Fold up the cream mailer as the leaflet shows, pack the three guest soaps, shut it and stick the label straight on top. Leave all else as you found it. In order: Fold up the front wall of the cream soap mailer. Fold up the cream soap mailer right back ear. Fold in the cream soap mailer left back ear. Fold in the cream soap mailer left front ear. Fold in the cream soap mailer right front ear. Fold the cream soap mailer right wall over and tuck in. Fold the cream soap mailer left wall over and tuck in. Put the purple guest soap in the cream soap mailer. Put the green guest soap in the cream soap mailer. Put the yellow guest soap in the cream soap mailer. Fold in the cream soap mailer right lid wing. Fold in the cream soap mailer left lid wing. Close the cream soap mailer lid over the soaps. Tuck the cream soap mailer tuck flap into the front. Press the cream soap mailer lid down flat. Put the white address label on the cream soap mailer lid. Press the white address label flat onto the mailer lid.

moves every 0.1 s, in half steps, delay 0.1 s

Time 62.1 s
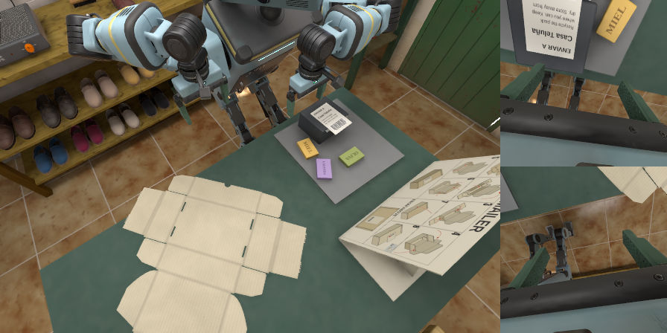C560 R461631372500600501418501443110e391590402 L533652393500600500418500443110e590611443

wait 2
R498500498
R495500497500502498500
R491500495501504496500
R487500494501506494500
R484500490501506492500e483518506
R484500490501506490500e481520507
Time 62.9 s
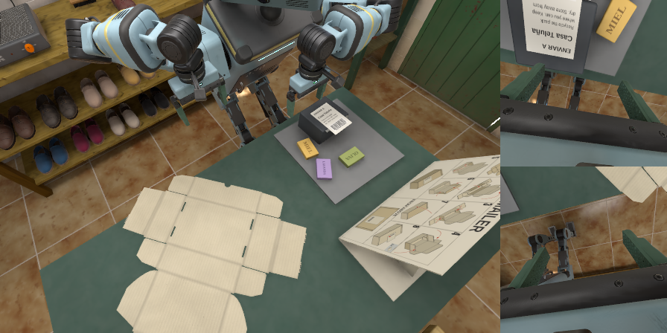C560 R459631371503600501416503445110e389593402 L533652393500600500418500443110e590611443

R482502488501508490500e478526503
R480504487503510490500e474534502
R478508485502510488500e476538501
R480508485504508485500e476542499
R482510484504508485500e477546495
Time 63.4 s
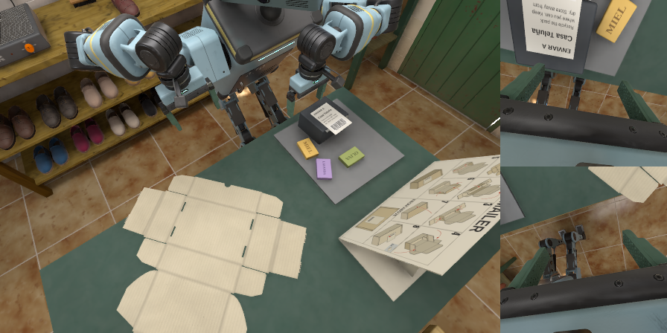C560 R454632367514599502413513452110e383601403 L533652393500600500418500443110e591611443

R483514482504508485500e479552491
R485516482506506485500e482554488
R489518481506504485500e486556486
R498520482506504483500e491558481
R503520481506502485500e495560477
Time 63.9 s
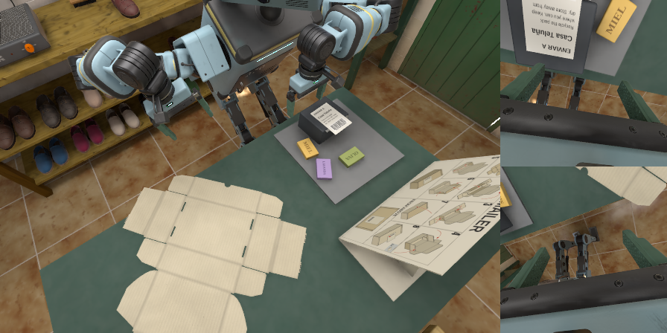C560 R450635363528596506414528458110e377615400 L533652393500600500418500443110e591611443

R511522480508500485500e504558469
R518522481508498487500e511554464
R526520482507496489500e517554459
R534518483507494489500e522546457
R542518484505494491500
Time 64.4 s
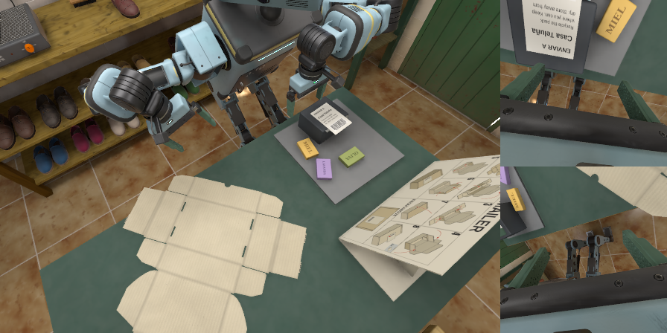C560 R454641358541590512419542460110e379631392 L533652393500600500418500443110e590610443

R549518487505492495500e536536453
R553516489506492497500e541526450 Le498496500
R557514490506492499500e544514453 Le498498500
R562512493505492503500e548506451
R564514497503494508500e550498455
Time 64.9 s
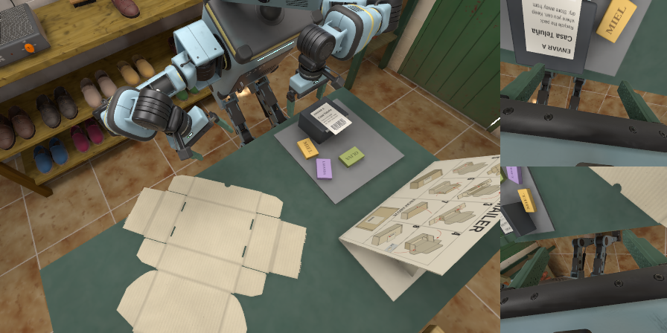C560 R469646354543588521424548457110e392639376 L533652393500600500418500443110e590610443

R560514498503496510500e549490461 Le500500500
R556512498501496510500e546484465
R553510501500498512500e546478469 Le500500500
R551508501498498514500e545472474 Le500500500
R547508502494500515500e543468478 Le500500500
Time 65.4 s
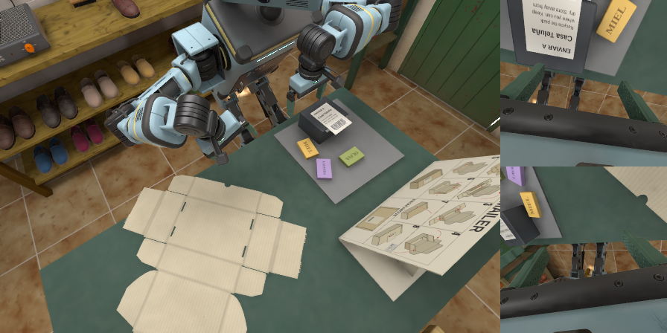C560 R485649354533591524421541455110e405634367 L533652393500600500418500443110e590610443

R540506500494500515500e542466482
R534504499492502515500e537462487
R530502498490502516500e537462489
R526500496490502516500e531458494
R522500495490504516500e530460496
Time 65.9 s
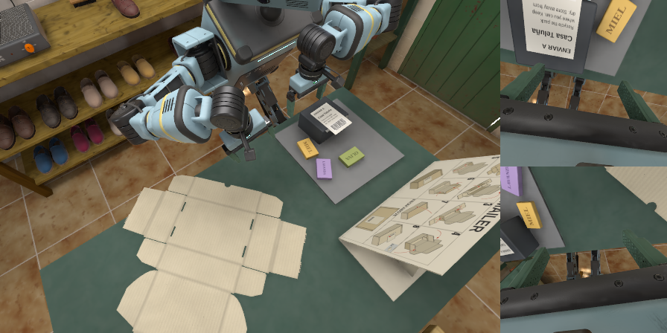C560 R494651354519597517415525453110e415624363 L533652393500600500418500443110e590610443

R517498494490506514500e526464498
R513498494490506514500e522466501
R509496493489504512500e519466503
R507496493489504510500e517470504
R503496494491504509500e515474504
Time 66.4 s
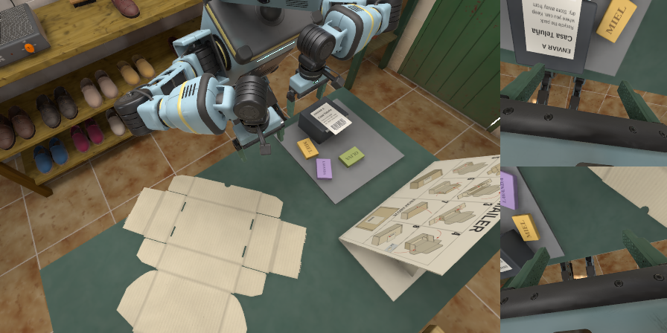C560 R498650352507599507411510455110e422614363 L533652393500600500418500443110e590610443

R503496494493504509500e513476504
R501496494493504507500
R501498494495504505500e507482505
R499498496496502503500
hold
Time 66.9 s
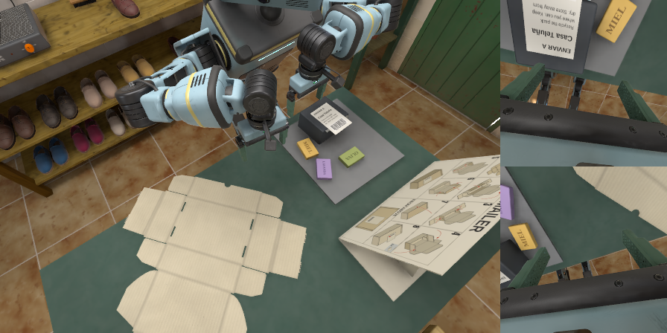C560 R499649350500600501409501458110e424609364 L533652393500600500418500443110e590610443

hold
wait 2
B500497498
B501492495
B502488491
B503485488
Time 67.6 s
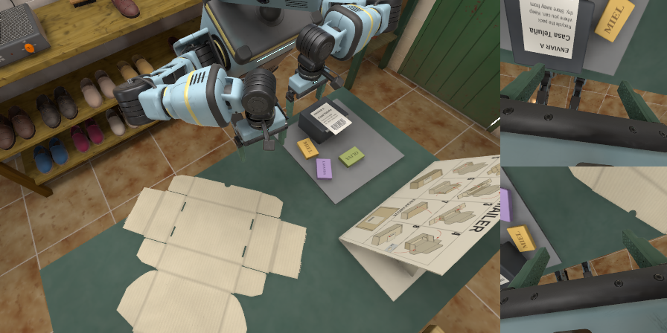C560 R497649349500600500409500459110e422609364 L532652392500600499418500443110e589610441

B503481486
B503477484
B503474482
B504472479
B504469477
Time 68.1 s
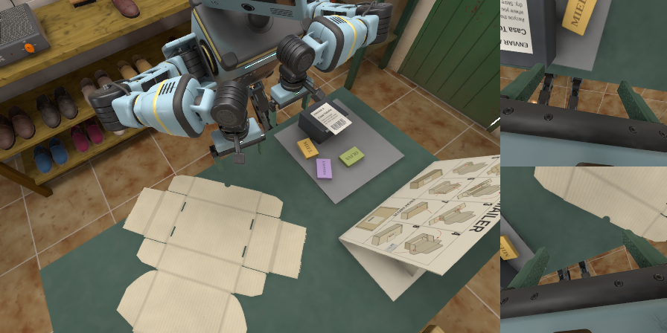C560 R480649341501600500407501464110e407609360 L518652382500600500415500448110e578610428

B504467476
B505465475
B505463473
B505462472
B505462473
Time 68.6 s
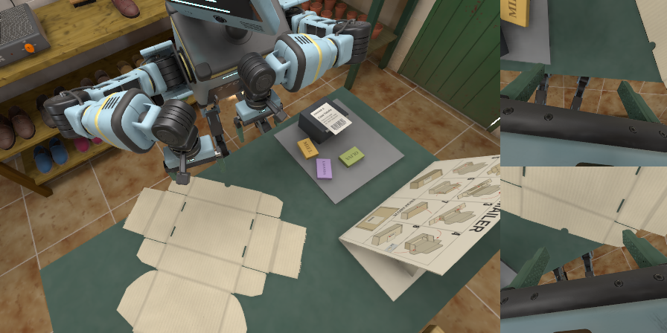C560 R449649329501600500404501474110e375609356 L491652366500600500410500457110e553610404

B505462473
B505462472
B504462473
B504463474
R500500500 B505465475
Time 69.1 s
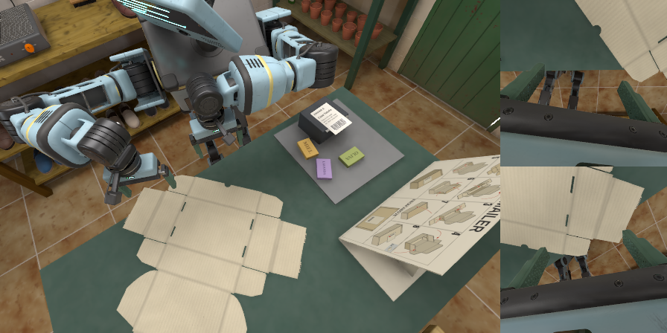C560 R420649321501600500401501483110e351609355 L464652354500600500406500466110e532610387

R502500500500500502500 B505468476
B504470478
B503472480
B503475482
B503479484
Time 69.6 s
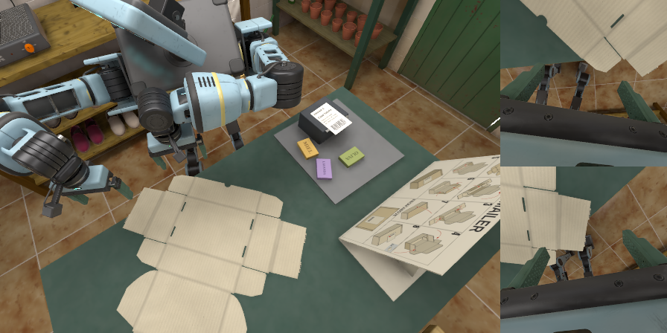C560 R390649316500600500400500492110e323609356 L437652344500600500403500475110e506610370

B503483487
B502486490
B501490493
B501494495
B502497498
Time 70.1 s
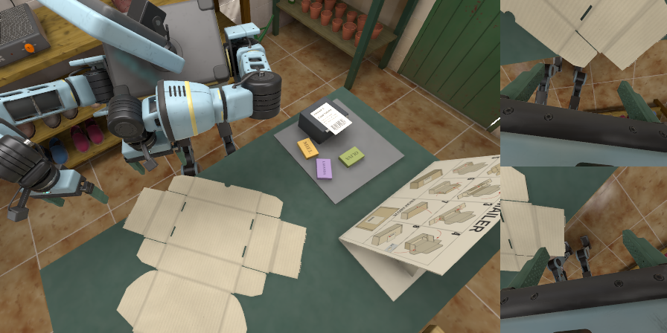C560 R377649315500600500400500496110e314609357 L426652341500600500402500478110e498610366

B511499500
B527500500
B541500500
B545500500
B539500500
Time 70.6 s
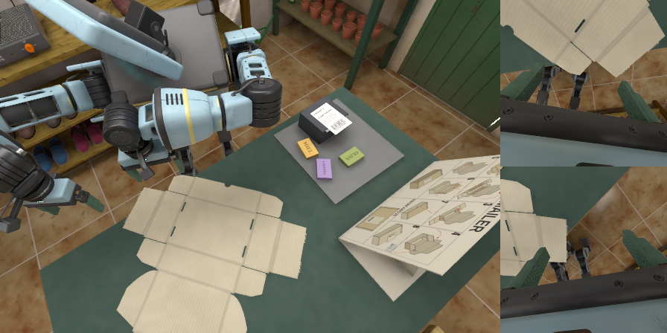C560 R379649302500600500400500496110e317609342 L427652329500600499402500479110e500610350

B525500499
hold
hold
hold
hold
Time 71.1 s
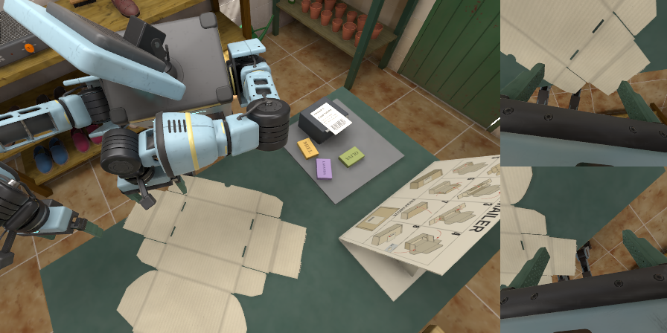C560 R380649294500600500400500497110e318609336 L429652320500600500402500479110e501610344

hold
hold
hold
R543516502504500499500 L521510507500486500496
R587532502508502501500 L544520512498470502493
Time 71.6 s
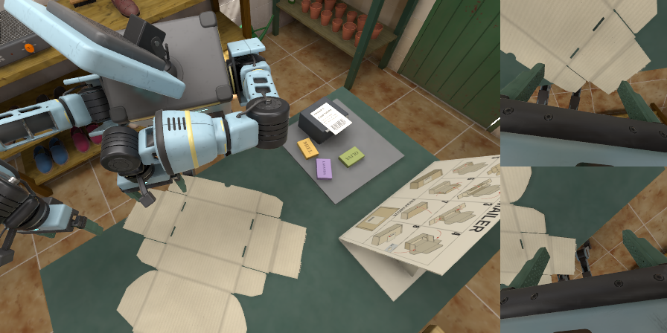C560 R380649294500600500400500497110e318609336 L429652320500600500402500479110e501610344

R607538503510502501500e576492453 L557524514498464502500
R606536505508502499500e581494456 L555524515498464502496
R600538506508502499500e581500460 L551524515498464502500
R602538504510502499500e588506462 L553524515500464502496
R604538504510502499500e590510465 L555522515500464500500
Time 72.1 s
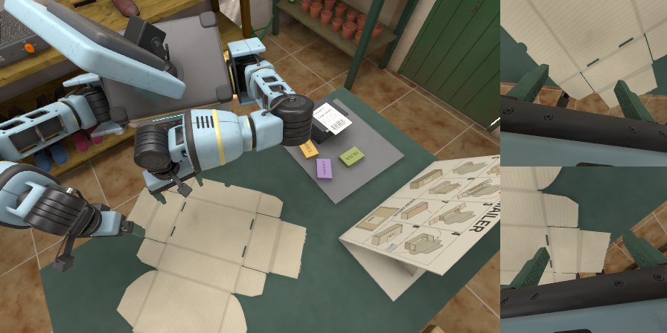C560 R409660295500600509400500499110e342608323 L444659324498600498415497447095e519612348

R604538506510502499500e593514469 L553522515498464500496
R602538506510502501500 L551522515498464502500
R600536504508502501500 L552524513498466502496
R602538504508502499500 L552524513500466502500
R596534505508502499500 L553524515500464502497
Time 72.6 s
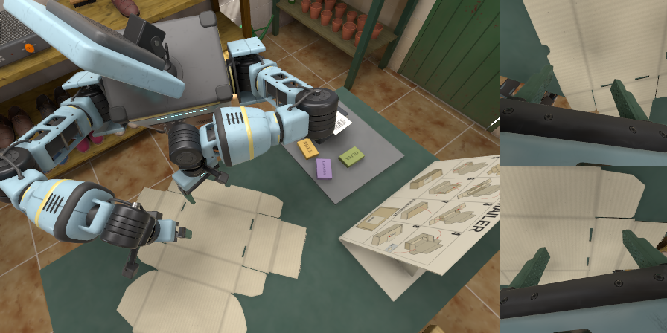C560 R434669296499598518400499500110e363612317 L457664328498600496435495424087e531614353

R559522504506500499500 L553524515498464502500
L553522515498466500496e547506534
L551522515498466500500e543502536
Re500490502 L546520514498466500500
L531514508500478500500
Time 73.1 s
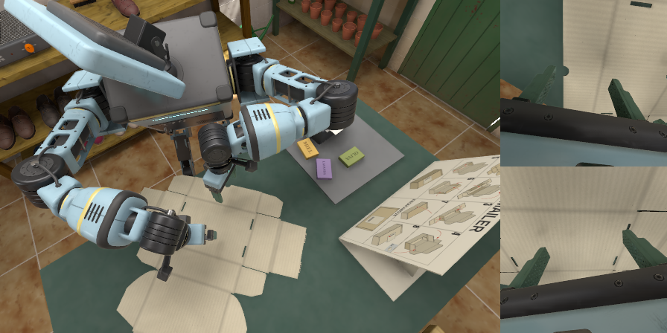C560 R447674297500598522400500501110e376617316 L471671332498600494464493407080e544616362

R502500500
hold
hold
R500514500 L500514500502500500500
R500530500 L500530500504500499500
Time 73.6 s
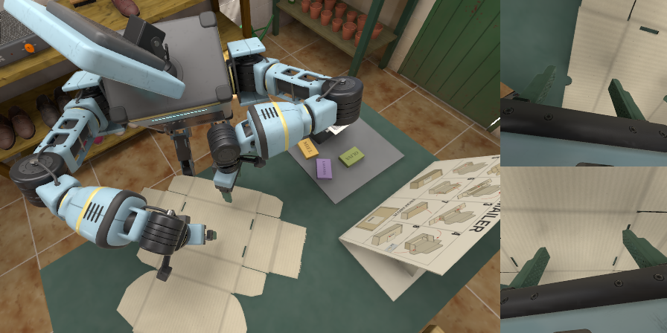C560 R447674297500598522400500501110e376616316 L475672333498600493473493404080e547617364

R500538498 L498538498506500499500
R500536498 L497536496506500499500
R498536500 L497536496506500499500
R498534500 L498534498506500497500
R500524500 L500522500
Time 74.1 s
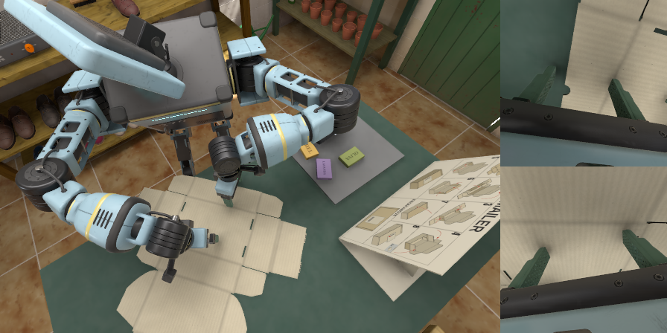C560 R447683297500598522400500501110e376621315 L474681332499600498473498404080e546622361

hold
hold
R500532500 L497510496500502502500
R500540500 L497504492494502503500
L494504483494500503500
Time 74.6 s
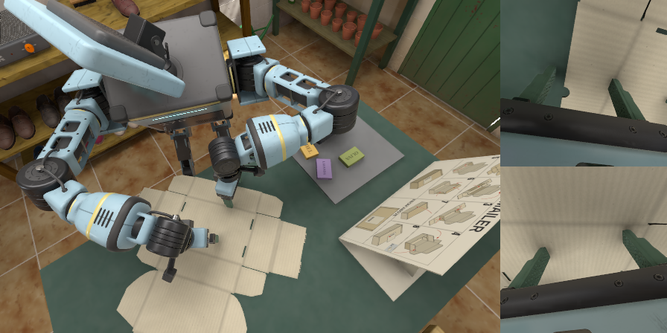C560 R447683297500598521400500501110e376621315 L474682332499600496473496404081e547622361

R500542500 L492506471
L491506465
L493504465
L494500475
R500542502 L495494480
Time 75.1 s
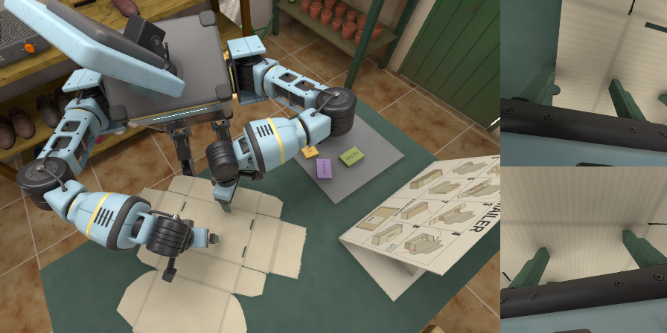C560 R447683296500598520400500501110e376621315 L473682328499600496473496404082e544623359

L496490482
L496488482
L495486480
L495484480
hold
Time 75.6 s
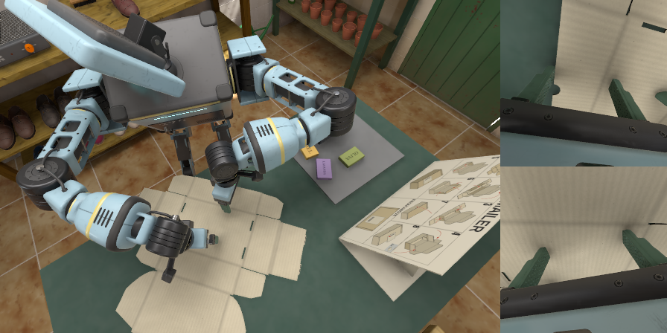C560 R447683296500598520400500501110e376621315 L473680327499600496472496404082e544622359

hold
hold
L496486484492500517500e523498521
L495476480492502529500
L495472478492502531500
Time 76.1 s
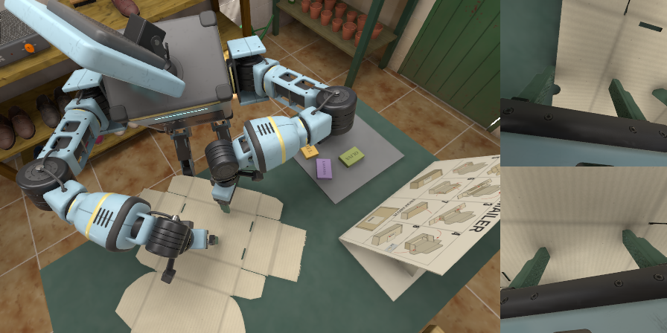C560 R447683296500598519400500502110e376621315 L473677327492600494472492404082e548622363

L495476478492502527500
L493478479492502527500
L493480479492502527474
R501538508 L495478480490502528500
R501536508 L495476480486502528460
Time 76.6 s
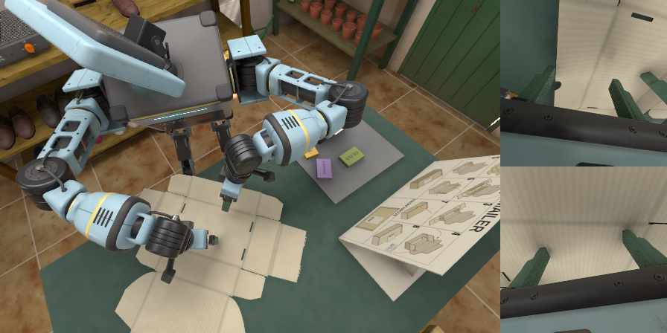C560 R447683296500598519400500502110e376621315 L473672325472596492472484405079e554626368

R499504494500500500500 L500508500503500495469
hold
L500506502
hold
hold
